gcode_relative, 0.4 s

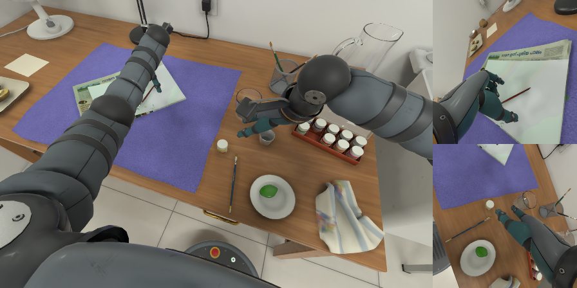R 380 -18 884, -28 -23 -93, 76 54 -36, 48, tips 69 88 87, 35 146 93, 6 155 100, -23 148 93, -49 124 82. L 547 431 797, 0 -1 -100, 9 -100 1, 55, tips 16 -1 126, 15 -98 126, 6 -44 72, -10 -40 64, -21 -40 57. Camera 121 24 1280, 50 17 -85, 32 -95 0

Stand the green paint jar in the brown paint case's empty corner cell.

T2 G91 G1 X0.0 Y0.0 Z0.0 A0.0 B0.0 C0.0 S71.9
T2 M100 (thumb) -1.2 2.1 -1.3
T2 M100 (index) -0.4 -2.3 -0.4
T2 M100 (ring) 0.1 -0.1 1.2
T2 M100 (little) -0.3 0.6 1.9
